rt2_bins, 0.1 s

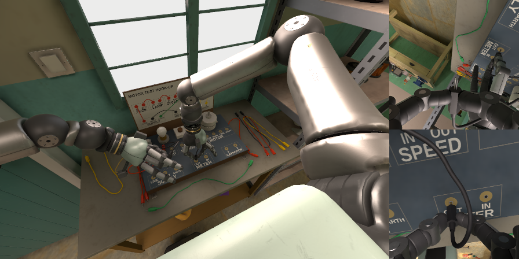R 443 -183 83, -19 -1 -98, -10 -99 3, 5, tips 0 -15 145, 23 85 143, 0 8 147, -23 79 145. L 393 -57 216, -29 -74 -60, 90 1 -45, 6, tips 0 13 129, 23 -77 145, 0 -10 131, -23 -78 145. Base. Head -24 49. Camera 127 -32 663, 60 -27 -76, -41 -91 0

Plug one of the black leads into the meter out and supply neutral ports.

0 128 128 126 128 128 128 255 128 128 128 128 128 128 128 128 128 128 128 128 128 128 128 128 128 128 255 128 128 128 128 128 128 128 128 128 128 128 128 128 128 128 128 128
